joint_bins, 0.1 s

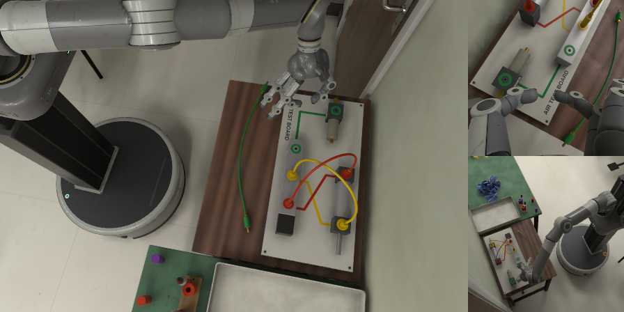R joints -7 82 46 47 130 -92 49, 781 185 104, 17 -43 -89, -88 -47 6, 27, tips 0 -26 158, 30 122 160, 0 24 160, -30 125 157. Torso joints 873. Camera 714 -340 1008, -11 33 -94, 97 23 -3

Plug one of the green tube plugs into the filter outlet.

130 129 132 125 138 125 132 46 128 128 128 128 128 128 128 128 128 128 128 128 128
